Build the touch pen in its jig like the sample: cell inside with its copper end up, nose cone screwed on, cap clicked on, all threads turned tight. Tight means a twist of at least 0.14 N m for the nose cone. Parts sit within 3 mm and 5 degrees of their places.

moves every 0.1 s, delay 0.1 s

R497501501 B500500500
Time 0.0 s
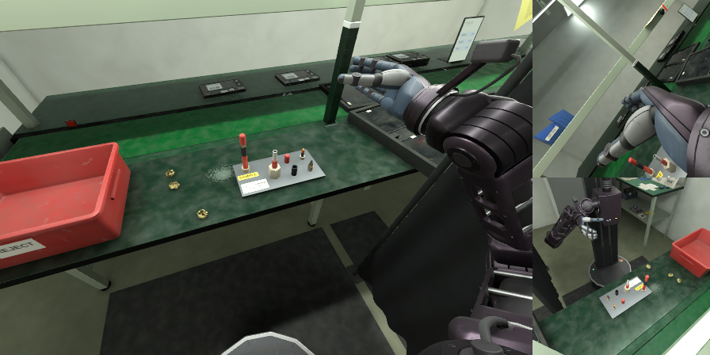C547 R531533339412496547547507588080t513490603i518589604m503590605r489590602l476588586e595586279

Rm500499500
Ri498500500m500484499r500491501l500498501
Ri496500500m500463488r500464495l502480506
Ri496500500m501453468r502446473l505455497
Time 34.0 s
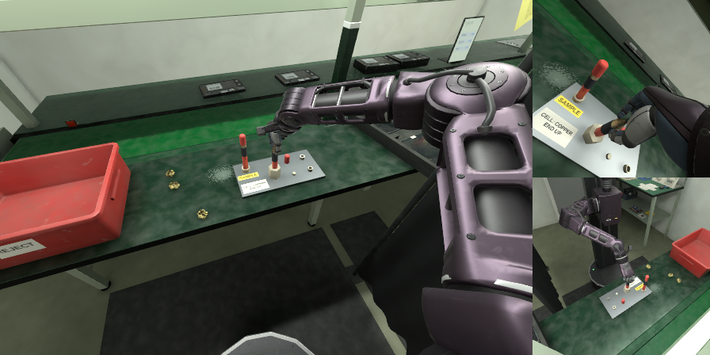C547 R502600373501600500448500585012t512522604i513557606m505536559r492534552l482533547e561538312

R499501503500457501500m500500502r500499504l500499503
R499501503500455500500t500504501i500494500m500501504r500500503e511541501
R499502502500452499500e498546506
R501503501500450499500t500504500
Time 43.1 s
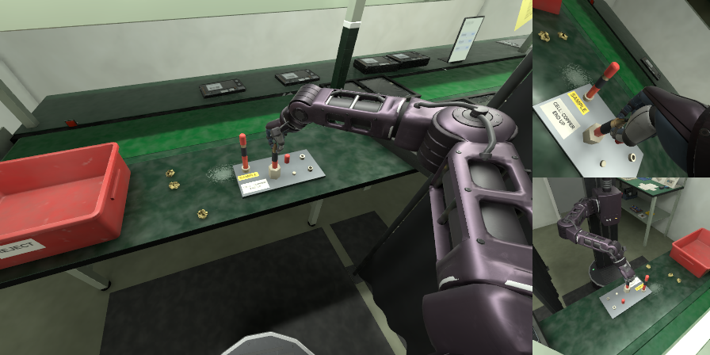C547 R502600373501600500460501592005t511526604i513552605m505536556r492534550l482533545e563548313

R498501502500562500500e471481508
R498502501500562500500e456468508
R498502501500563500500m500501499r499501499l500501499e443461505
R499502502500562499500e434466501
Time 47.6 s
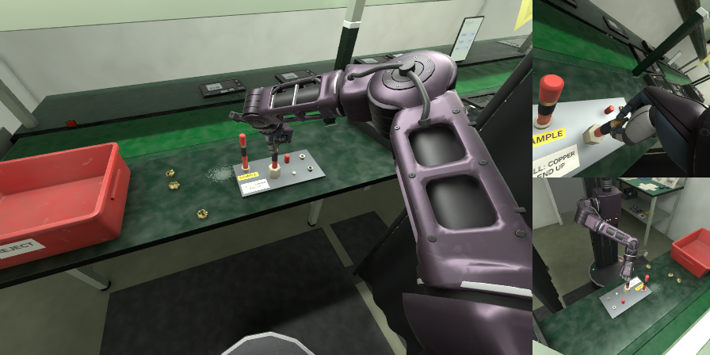C547 R502600373500600500567500574006t512526604i513552605m506538553r492534548l482534543e535534316

R498502501500527499500t502506498i501495498r500501500e472493497
R498501501500499500500t500501500i499500500r500500501
R499501501499473500500t500498500i499502500r500499500l500499500e525479494
R499502501499453500500t500497500i500502500r500499500e550486495
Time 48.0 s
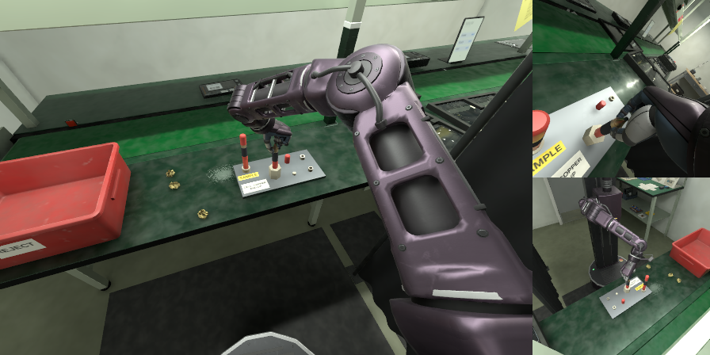C547 R503600373501600501572499570008t512525604i513553605m506538553r492535548l482534543e530531315

R498502500499442500500e570505497
R498501501499438500500i500501500
R499500502500440500500i500501500m500499502r500500501l501500501
R499501501500445500500t501499500i500502500m500499504r500500503l501500503
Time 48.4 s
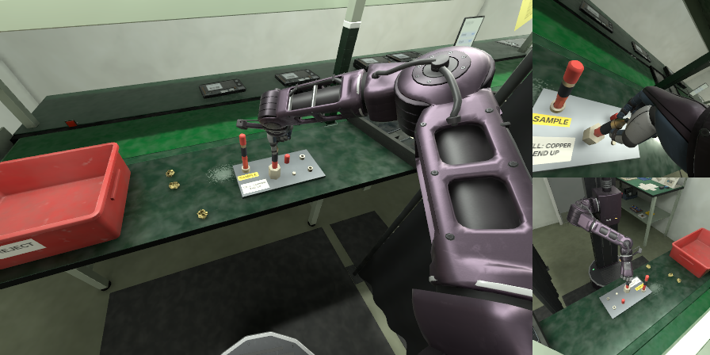C547 R502600373501600500488500599010t512523604i513555605m506537554r492534548l482533544e553534313

R499501501500450500500m500500505r500499503l501499503
R499501502499453501500m500500505r500500505l500499504
R499501503499455501500m499500505
R499501503500456501500t500504500i499497500m499499504r500500504l500500504e517539500
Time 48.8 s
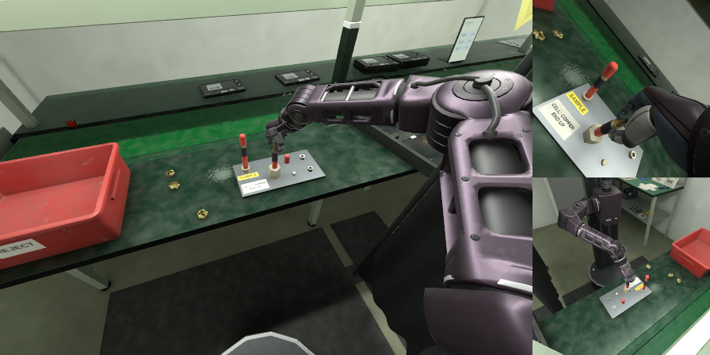C547 R502599373501600500436501576012t512522604i513557605m506537560r492534553l482532548e562541312

R500502502500453500500e507548503
R501503502500450499500i500496500
R500503501500452500500t500501500i500499500
R498502501500459500500t501505499i501494498m500501499r500501499l500500499
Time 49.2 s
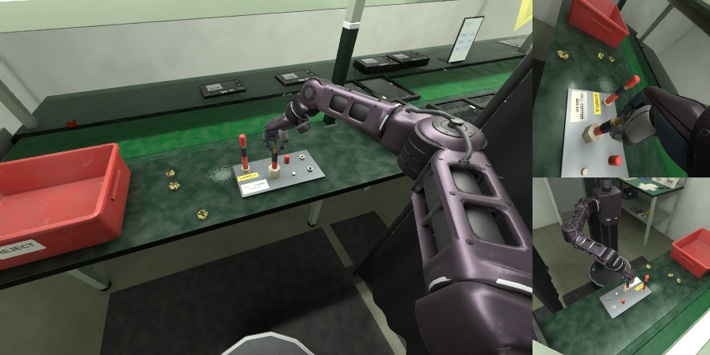C547 R502600373501600500402501521007t513525604i513554605m505536562r492533555l482533550e557556315

R498502501500479500500t501510497i502490497m500500497r500500497l500500498
R498502501500505500500i502489497l501500498
R500501502501528499500t500511497m500500497l501500498
R500501502501543499500m500500497r500500498l501500498
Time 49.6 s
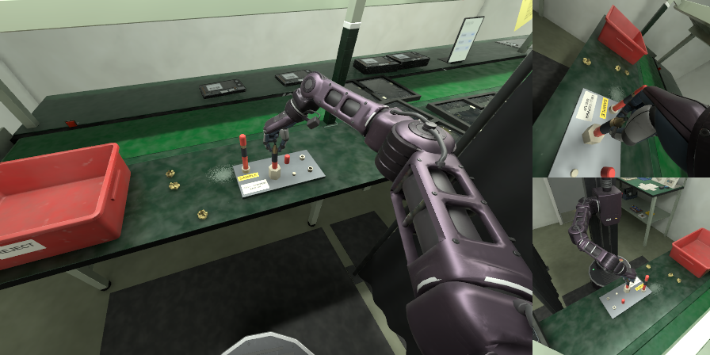C547 R502600373501600500402501519005t513526604i514552605m505536559r492533553l483533548e557557315

R499501501501549500500t501510497i501491497r500500498
R498501501500550501500m500500497r500500498l500500498
R498502501500549501500r500500498l500500498
R498502501500551501500e503490498
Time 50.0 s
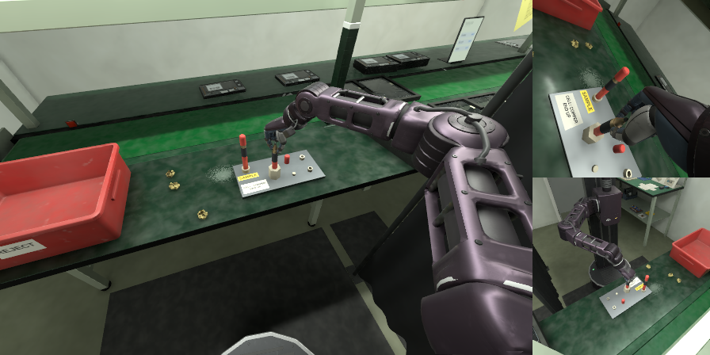C547 R502600373501600500443501582005t512526604i513552605m505536555r492533550l483533546e565550312

R498502501500555500500m500501498r499501498l500501498
R498502502500560500500e479490507
R498502502501563500500e463474509
R498502501501563500500e450462507
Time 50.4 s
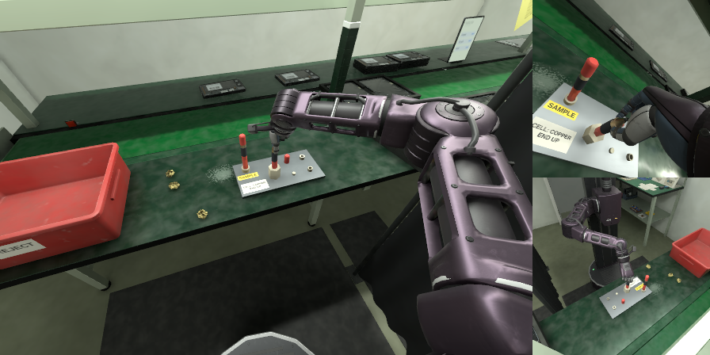C547 R502600373500600500511500599005t511527604i513552605m505537553r492534548l482534544e555545315

R499502502500563499500t504510497m500500499r500501499l500501499e438461503
R499501502500558499500e437470499
R499501502500548499500e448483496
R498501502500526500500t502506499i501495499e471488495
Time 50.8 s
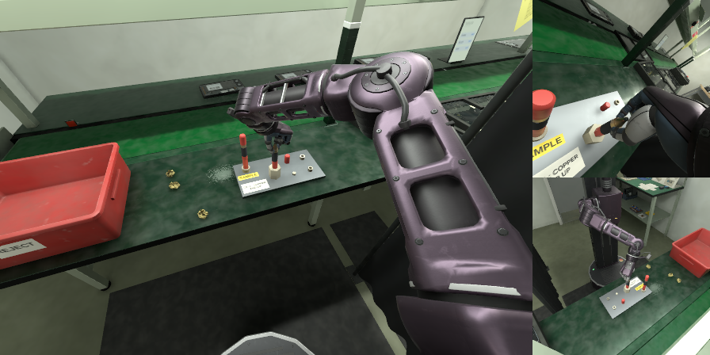C547 R503600373501600500578499563005t512527604i513552605m505537553r492535548l482535543e530534316

R498501502500499500500t500501500i500499500
R499501502500473500500t499498500i500502500m500500501r500499501l500499501
R499502501499453500500t500498500i500502500e551487496
R498502500499441500500e569504497
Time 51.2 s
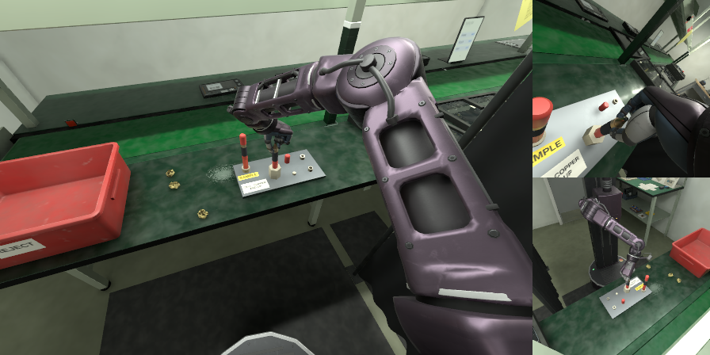C547 R502600373500600500558500581009t512524604i513554605m505537553r492534548l482534544e535530315

R498501501499437500500
R499500502500440500500t500499500i500501500m500499502r500500501l501500501
R499501501500445500500t500498500m500499505r500500502
R499501501500450500500i499502500m500500505r500501504l500500501
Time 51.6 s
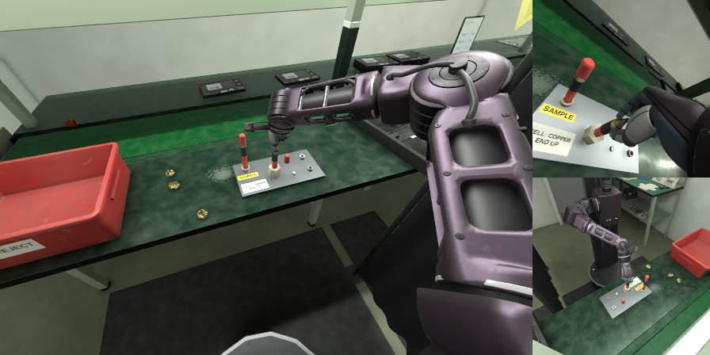C547 R502600373501600500479501598010t512524604i513555605m505536555r492534549l482534545e556535313

R500501502500453500500t501498500m500500502r500500504l500500501
R500501503500456501500m500500502r500500502l501498503
R500502502500458501500m500501503r500500502e514522499
R500502502500456500500r500500502
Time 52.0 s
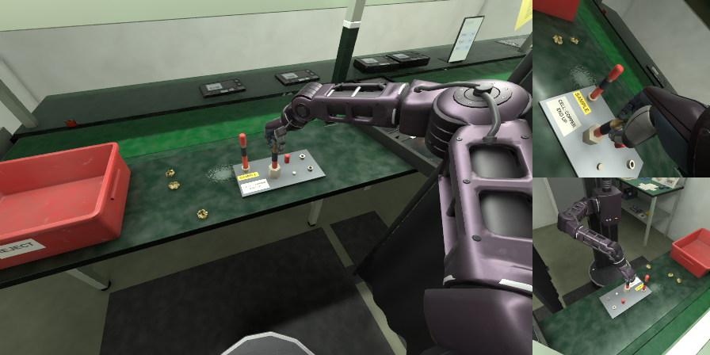C547 R502600373501600500420500561012t512522604i513557605m505537560r492534553l483532548e563543312

R498501502500452499500m500500502l500500501
R498502501499453500500m500500502r500500502
R498502500500459500500
R499502500500469500500m500500501l500501501
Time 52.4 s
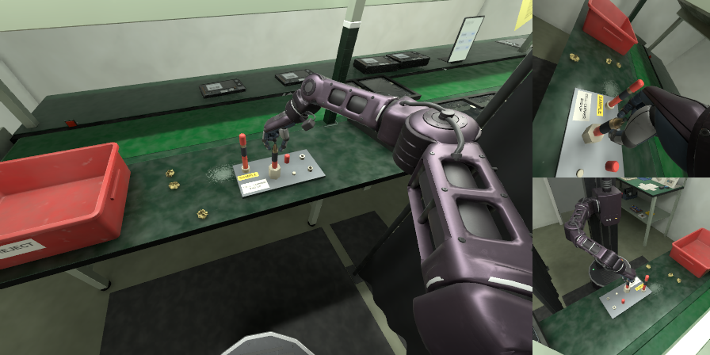C547 R502600373500600500400500510012t512522604i513557605m505537562r492534555l482532549e554554316

R499502501500484500500
hold
Rl500500501
R500501502500500499500
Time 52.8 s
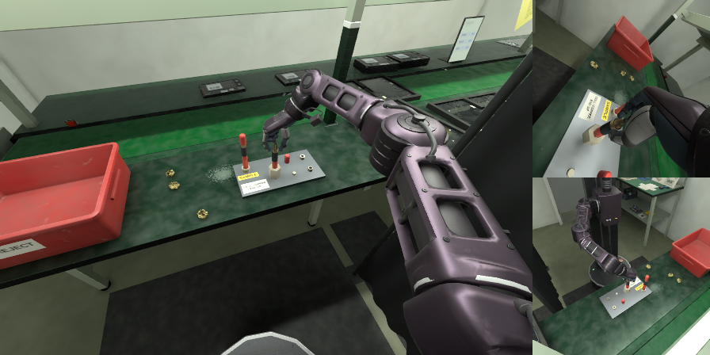C547 R502600373500600500400500496012t512522604i513557605m505537562r492534556l482533549e550555317

hold
hold
R499502502t500502500i500497500
R499502502500502500500t500504500i500496500
R499502502500512500500i500496500
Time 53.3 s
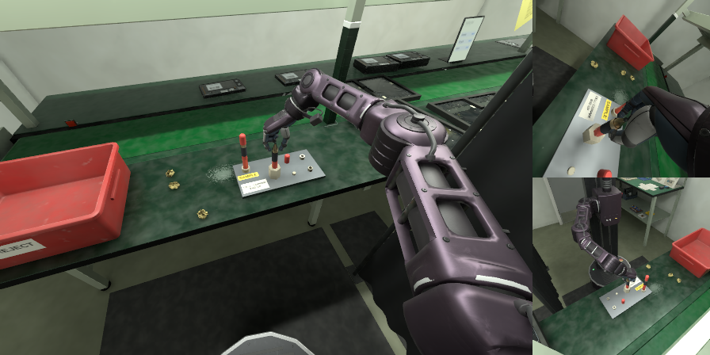C547 R502600373501600500400501496010t513523604i513555605m505537562r492534556l482532550e550555317

R499502502500525500500i500497500e535488489
R499501501501537500500i500497499
R499502501500545500500t501506499i501493498m500500499r500500498l500501499
R498502501500547501500t502510497i502489497m500500497l501500498
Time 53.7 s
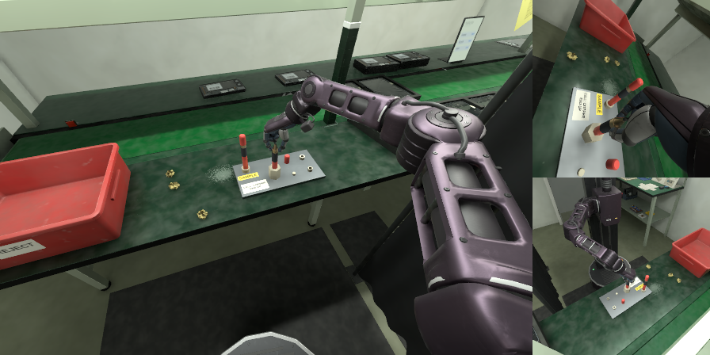C547 R502600373502600500409501542007t512525604i513552605m505537562r492534555l482533550e561549314

R498501501500545501500t502511497r500500497e510463490
R498501500500543501500t502511497m500500497l501500498e500464493
R498502500500543501500i501490497m500500497r500500498l500500498e498482497
R498502501500547500500r500500498l500500498e499500500
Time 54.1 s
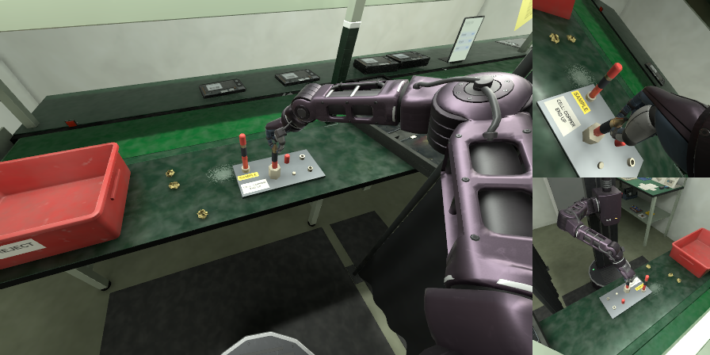C547 R502600373501600500457500591005t511526604i513552605m505537557r492534552l483533547e561537312

R498501502500551500500t503511497m500500497r500500498l500500498
R498501502500556500500
R497502502500561500500t504511497m500500498r500500498l500501498e461491508
R498502501500563500500m500500498r500500498e448483506
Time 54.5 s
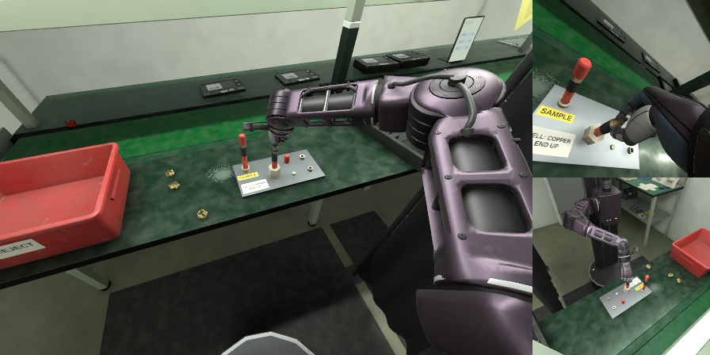C547 R502600373500600500523500597005t511526604i513551605m505537555r492534550l482533545e550537315

R498502501500562499500e440482502
R498501501500552499500m500501498r500501498l500501499e449490500
R498501501500537499500t503508498i501493498e461492497
R498502501499510500500t501503499i500497499m500500501r499500500
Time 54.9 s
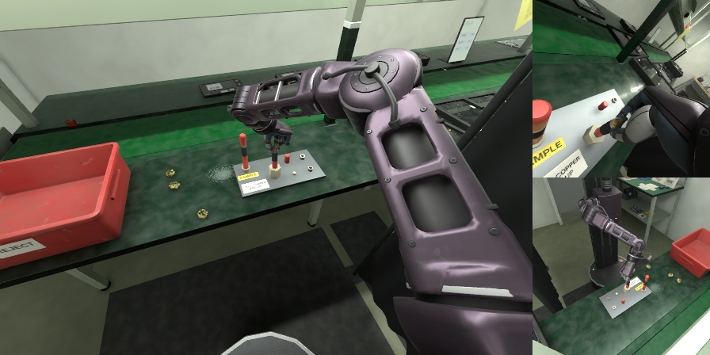C547 R503600373500600501581499559006t512526604i513552605m506538553r492535548l482534544e528534316

R498501501499484500500t500499500i500501500r500499501l500499501
R498502501499460500500t500497500i500503500
R498502501499445500500t500497500e563496496
R498502501499439500500i500502500e572510495
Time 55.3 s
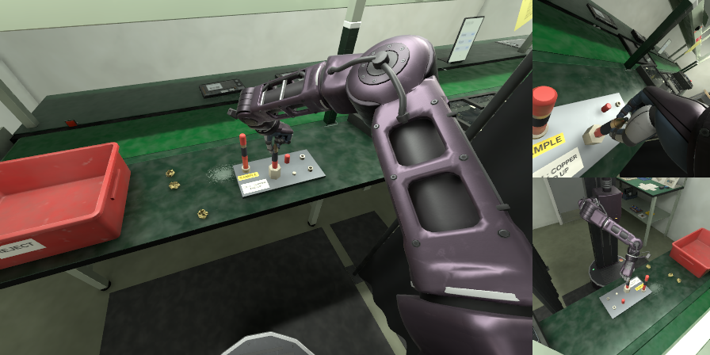C547 R502600373501600500546500589010t512523604i513554605m506537554r492534549l482533544e539531315

R499501502500439500500i500502500m500500502r500500502l500500501
R499501501500443500500t501499500m500499504
R499500501500448500500m500500504r500501504l500501503
R499501501500452501500i500501500m500501503r500500503l500500503
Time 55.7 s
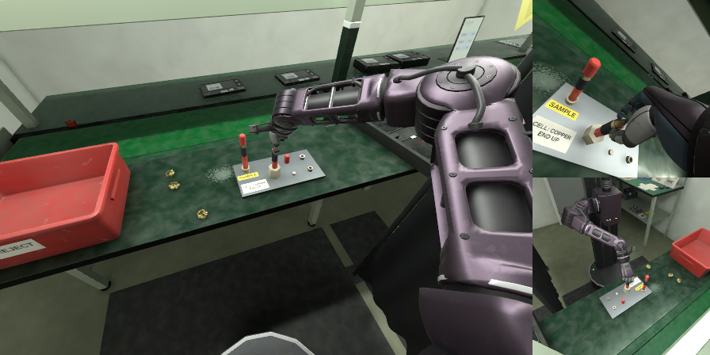C547 R502600373501600500469501595011t512522604i513556605m506536558r492534551l482534546e558536313

R500502502500454501500m500501503r500500503
R499502502500456500500r500500503l501499503e518532499
R499502502500455500500t500504500i500495500m500499503e510543502
R500502502499452500500e496544506
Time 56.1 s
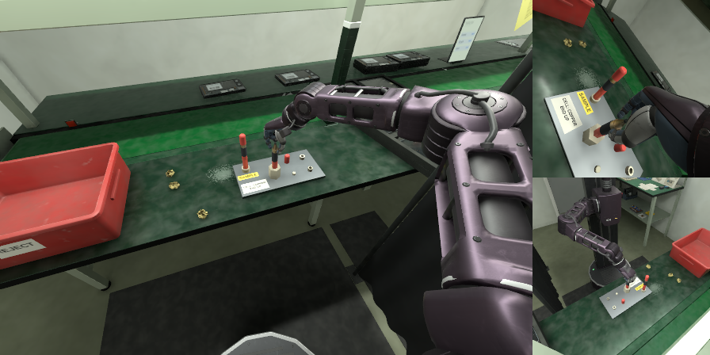C547 R502600373500600500414500551010t512524604i513555605m506537561r492534555l482533550e563549313

R501502501500450500500
R499502501500456500500t500501500i500497499
R498502501500469500500t501505499i501493498m500500499r500500499l500500499
R498502501500494500500t501510497i502489496m500500497r500500497l500500498
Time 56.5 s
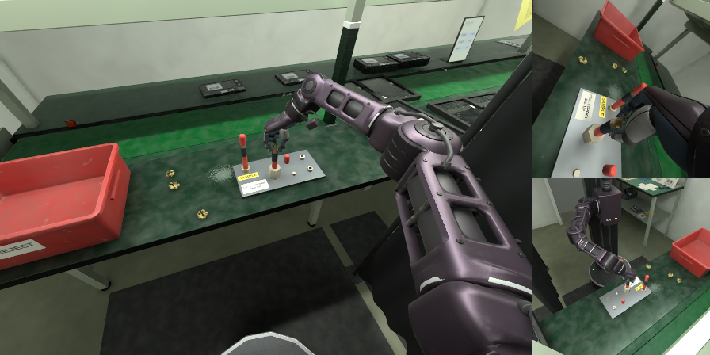C547 R502600373500600500400500501006t513525604i513552605m506536562r492534555l482533550e552558317

R499502502501519499500t501511497
R500501502501538499500t500512496m500500497l501500498
R499501501500547500500m500500497r499500498l501500498
R498501501500551501500t501511497r499500498
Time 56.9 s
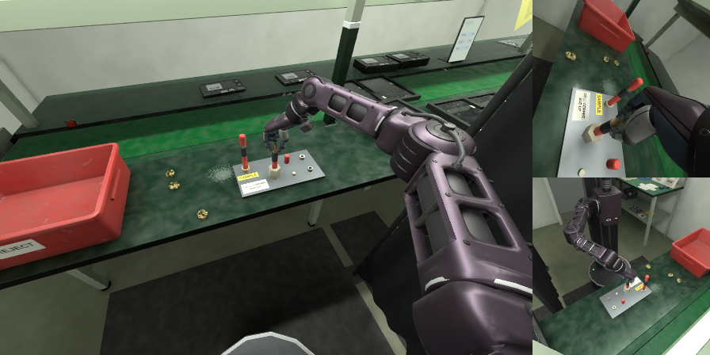C547 R502600373501600500410501544005t512526604i514552605m506537558r492534553l483533547e562555314

R499501501500550501500i501490497m500500497r500500498l500500498e518476491
R498502501500549500500e506482496
R498502501500553500500t503511497m500500497r500500498l500500498
R498501502500559500500
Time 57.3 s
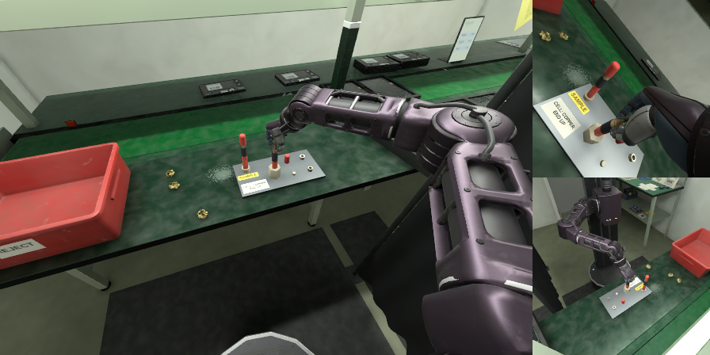C547 R502600373501600500461501592005t511526604i513552605m506537555r492534550l482533545e563548313

R498502502500561500500e472483508
R498502501500562500500m500501499r500501498l500501499e457468508
R498502501500564499500e442460505
R499502502500562499500e435466501
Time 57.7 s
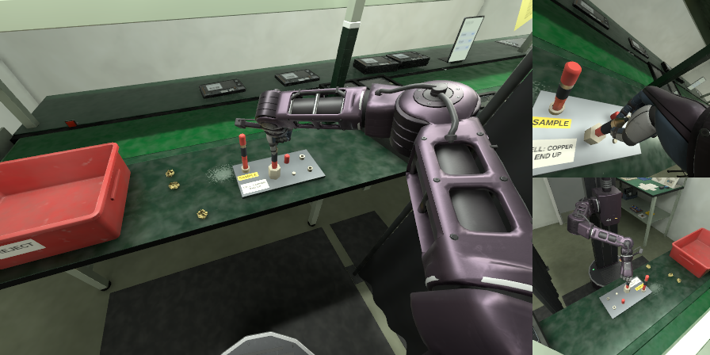C547 R502600373500600499544501590005t512526604i513552605m506537553r492534548l482534544e545539317

R499501502501552499500e444479498
R499501502500537499500t503508498i501492498r500501499l500501499e459486495
R498501501500509500500t501503499i500497499r500501500l500501500
R498501502500483500500t500499500i500501500r500499500l500500501
